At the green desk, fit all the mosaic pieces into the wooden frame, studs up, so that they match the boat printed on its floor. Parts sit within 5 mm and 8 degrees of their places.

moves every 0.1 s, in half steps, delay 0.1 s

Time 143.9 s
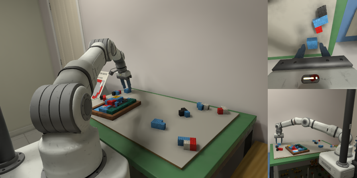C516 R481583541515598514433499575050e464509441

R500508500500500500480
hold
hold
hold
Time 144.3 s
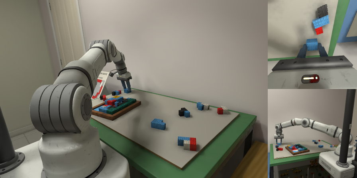C516 R481585541515598515433499574038e464510441

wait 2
R499494498
R499474498500500500490
R499452496500502500500
R500442477500516500500
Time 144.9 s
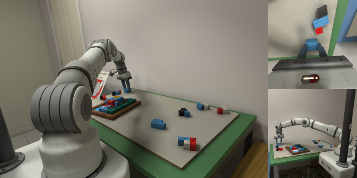C516 R481583540515598514433500574037e463509441

R498446450500534500500
R498458420500556500500
R496470398500572500500
R494484384500580500500
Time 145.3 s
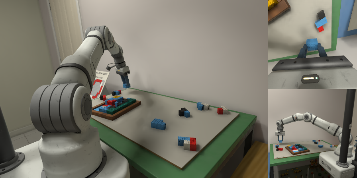C516 R480573532518598511451499587037e462493435

R493492380497582500500
R493498380497584500500
R493502383498584501500
R493506388500580500500
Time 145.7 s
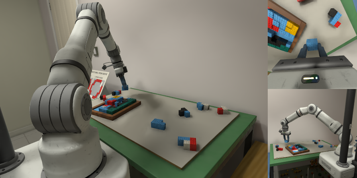C516 R479570508521598500507499600037e461475424

R492508397500572500500
R493516421497556500500
R496520447497538500500
R498514476498520501500
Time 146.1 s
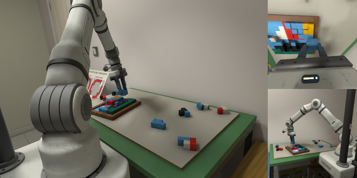C516 R478572487518598490554499584037e461465415

R498504491500508500500
hold
R500500500
hold
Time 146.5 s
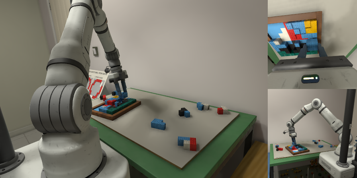C516 R477574484517598488561499579037e461465415

hold
R500502500
R502506499
R502510499
R502512499
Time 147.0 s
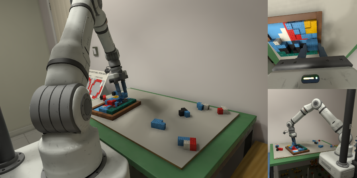C516 R477575484517598488561499579037e461465415

R500512500
R500512500
R500516500
R500520500
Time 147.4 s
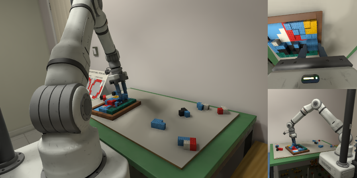C516 R478576484517598488561499579037e461466416

R500526500
R501502502
hold
R501496502
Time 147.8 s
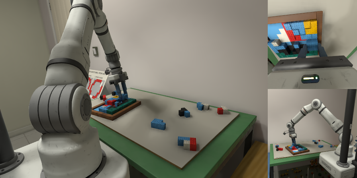C516 R478577484517598488561499579037e461466416

hold
hold
hold
R500494500
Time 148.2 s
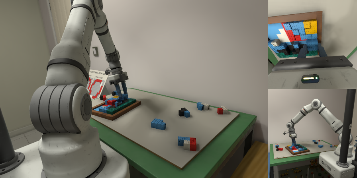C516 R478577484517598488561499579037e461466416

R499490498
R500490500
R500492500
hold
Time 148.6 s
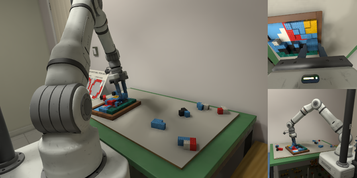C516 R478576484517598488561499579037e461465415

hold
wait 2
R500502500
R500506500
R500508500
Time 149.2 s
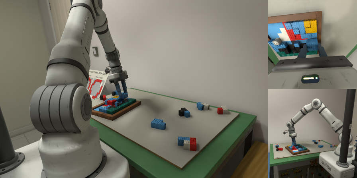C516 R478575484517598488561499579037e461465415

R499510498
R499512498
R500512500
R500512500
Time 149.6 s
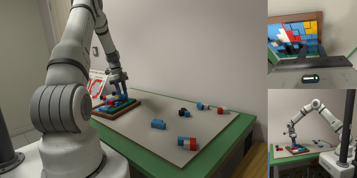C516 R478577484517598488561499579037e461466416

R500512500
R500512500
R500512500
R500510500
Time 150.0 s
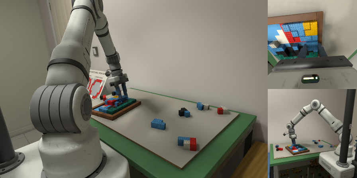C516 R478580484517598488561499579037e461467417

R500510500501498502510
R500506500500498500506
R500504500500500500500
hold
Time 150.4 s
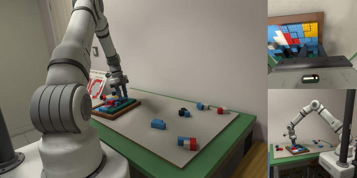C516 R478582484517598488561499580038e461468418

hold
hold
R500478500
R503460498
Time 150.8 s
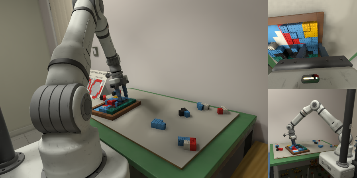C516 R478582484517598488561499579043e461468418

R521458491501502502500
R546472481501504502507
R574482471502506503500
R594488463504506505500
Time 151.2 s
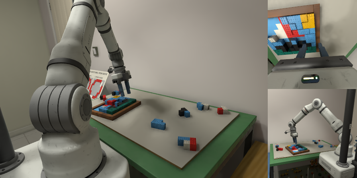C516 R484575482516598489562499578047e463464414

R606494459505508506500
R612498457504508505500
R612500457504508505500
R610500455504508505500
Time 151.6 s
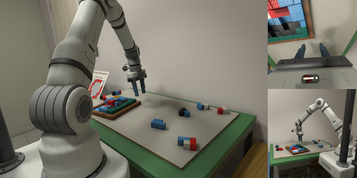C516 R505574473511599491566499575050e474461408

R610500458504510505500
R610500458505510503500
R610500458505508503500
R610500455505508503500
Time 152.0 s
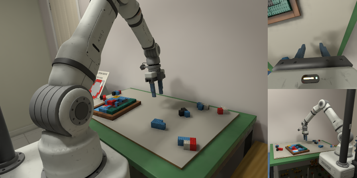C516 R528574465507600494571499570050e486461403

R612500457504508505500
R611500460504508505500
R610500458505508503500
R610502458505508503500
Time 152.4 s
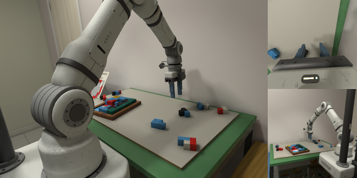C516 R551574456503600497575500566050e498464399

R603506459505508503500
R594512463504508502500
R573518473503506500500
R549522481501504502500
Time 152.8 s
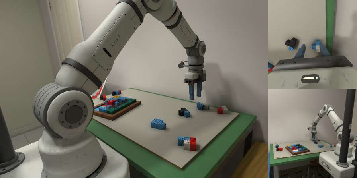C516 R572575448501600500579499562050e510469395

R524514491
R507506497
hold
hold
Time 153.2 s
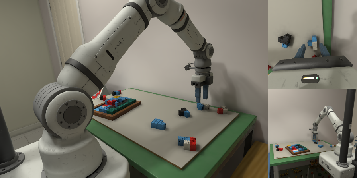C516 R576578446500600500579500561050e514473394

R500514500
R497528500
R497534500500498500500
R500528500
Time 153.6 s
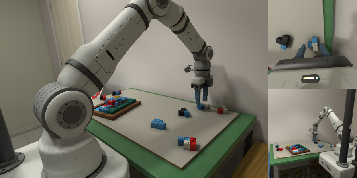C516 R576582446500600500579500561050e515474395

R500516500
R499508498
hold
hold
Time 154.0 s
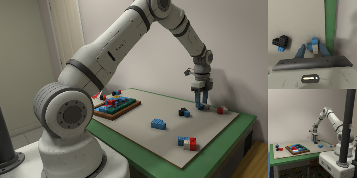C516 R576585446500600500579500562050e516476396

hold
R500498500502500499480
hold
R500500500500500500500
R500500500
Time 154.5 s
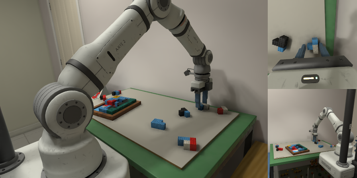C516 R576585446501600501579499562044e516475395

hold
hold
R500486500
R500464500
R488446502500500500490
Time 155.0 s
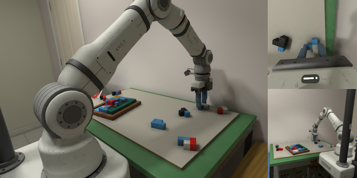C516 R576584446500600501579499562037e516475395

R464442503500498500500
R437450507500496500500
R410464513500494500500
R395478512500494500500
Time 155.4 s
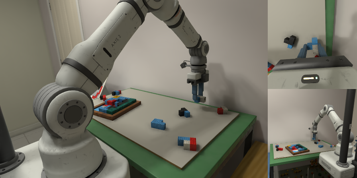C516 R569574447501600501578499563037e509468393

R386490514498494501500
R385496513498494501500
R383500514501494502500
R386500514501494502500
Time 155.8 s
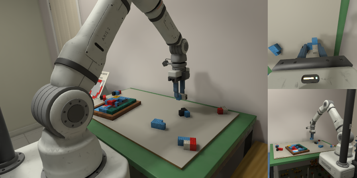C516 R547571450501600500575499566037e497459392

R386498514500494500500
R386500514498492501500
R383500514501492502500
R385498513501494502500
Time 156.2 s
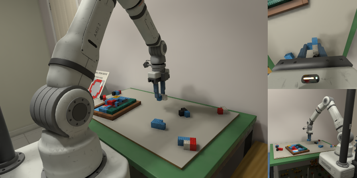C516 R524571453501600501572499569037e485453392

R386498514500494500500
R386498514498494501500
R386500514498494501500
R386498514501492502500
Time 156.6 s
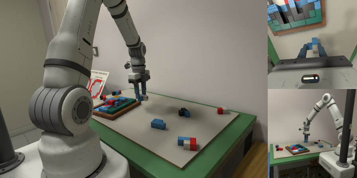C516 R500571456501600501569499573037e474450392

R386500514501492502500
R386500514501494502500
R386500514500494500500
R389502515500494500500
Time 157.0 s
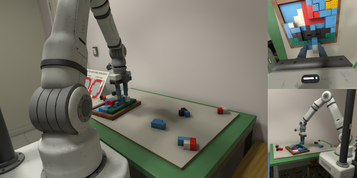C516 R476571459500600501565499576037e464448392

R396508514500494503500
R415514512500494503500
R438518509
R463518504
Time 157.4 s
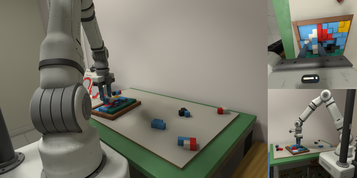C516 R455573462500600501562499579037e455449394

R483510501
hold
hold
hold
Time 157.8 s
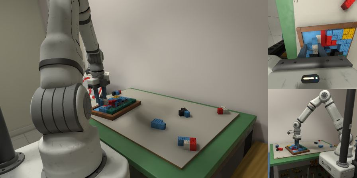C516 R450575462500600501561500579037e453450396

R502502499
R502506499
R502510499
R500512500
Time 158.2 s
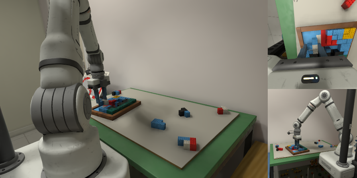C516 R450576462500600501561500579037e453451397

R500512500
R500512500
R500510500
R500510500
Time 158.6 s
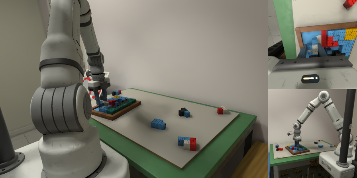C516 R450578462500600501561500579037e453452398

R500510500
R500512500
R500512500
R499512498
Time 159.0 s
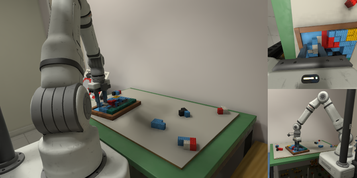C516 R450581462500600501561500579037e453453400

R499510498500498500510
R500504500500498500505
R500500500
hold
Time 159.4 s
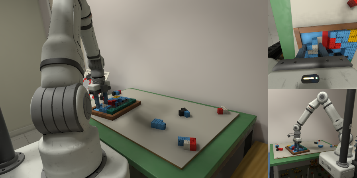C516 R450582462500600501561500580047e453453401

hold
hold
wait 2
R500480500
R503464498
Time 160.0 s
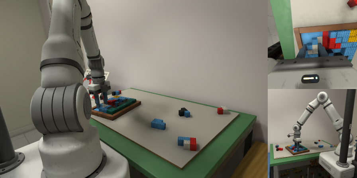C516 R450582462500600500561500580042e453453401

R519460485
R539472469500500500508
R564482452500498500500
R581488438
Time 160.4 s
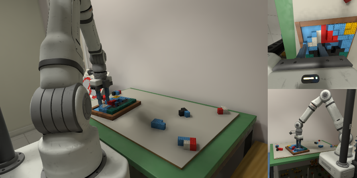C516 R455575458500600501561500580047e455449395

R589492429500496500500
R592496426
R593500428499496498500
R593500428499496498500
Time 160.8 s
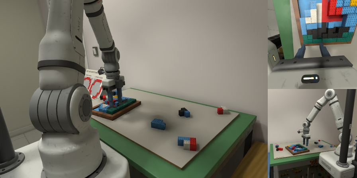C516 R474574444499600501559499581050e462445385

R593500428499496498500
R593500428
R593500428499496498500
R593502428499496498500
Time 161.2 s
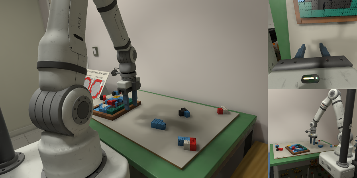C516 R491574431500600501557499582050e468442377

R589506432499496498500
R581510438
R562518453499498498500
R543522468
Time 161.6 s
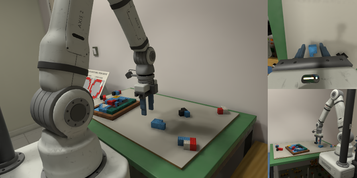C516 R510575415500600501555499583050e475442372

R522516485
R509506495
hold
hold
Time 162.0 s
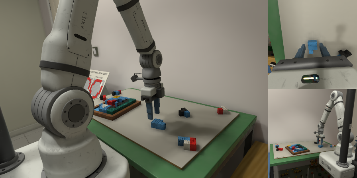C516 R514578412500600500555500584050e479443372

R500516500500498500500
R500530500
R500534500
R500526500
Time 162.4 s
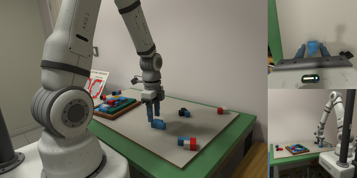C516 R514582412500600500554500584050e481444374

R499516498
R500508500
hold
R500500500
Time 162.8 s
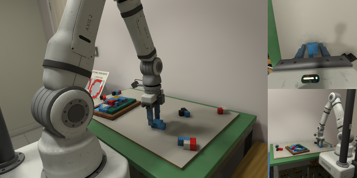C516 R514585412500600500554500584050e483446377

R499500498502500499480
hold
R500500500500500500500
hold
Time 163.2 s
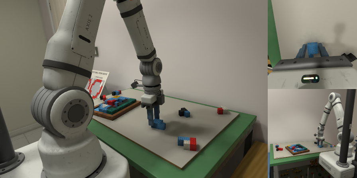C516 R514585412501600501554499584039e483446377

hold
hold
R500496500
R500476500500500500490
R497452502
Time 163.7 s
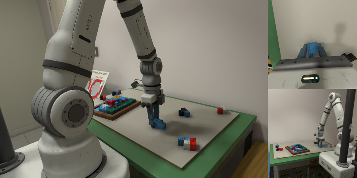C516 R514585412500600501554499584037e483446377

R480442513
R460446527
R435458544500502500500
R418470555
